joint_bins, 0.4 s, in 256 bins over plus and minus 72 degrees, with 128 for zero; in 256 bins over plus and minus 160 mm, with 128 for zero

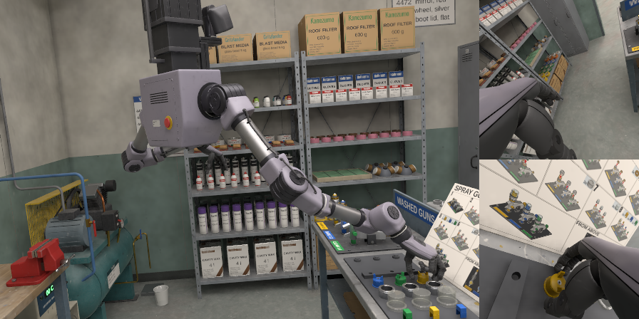R joints 2 37 54 7 -38 59, 380 -692 26, 0 0 -100, 51 -86 0, 46, tips 15 16 124, 23 77 126, 5 78 125, -11 40 66, -27 38 60. L joints -15 48 137 28 -76 34, 401 362 283, 0 0 -100, -100 0 0, 96, tips 15 12 123, 26 -105 124, 5 -106 125, -16 -106 122, -40 -102 103. Torso joints 654. Base. Camera -763 -1224 583, 63 76 -13, 76 -65 -8

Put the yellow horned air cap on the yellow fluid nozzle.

128 128 128 128 128 128 85 128 132 128 127 122 128 128 121 128 128 128 128 128 128 128 128 128 128 128 128 128 255 128 128 128 128 128 128 128 128 128 128 128 128 128 128 128 128 128 128 128
